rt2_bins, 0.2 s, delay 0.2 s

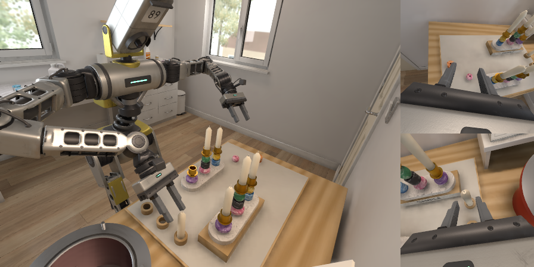R 512 -194 926, 70 5 -72, 6 -100 0, 40. L 421 303 1021, 74 -27 -61, -34 -94 0, 50. Base. Camera 782 -468 1372, -53 70 -47, 77 63 7

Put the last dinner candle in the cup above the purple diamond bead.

0 135 128 121 128 128 128 163 128 128 128 128 128 128 139 128 128 128
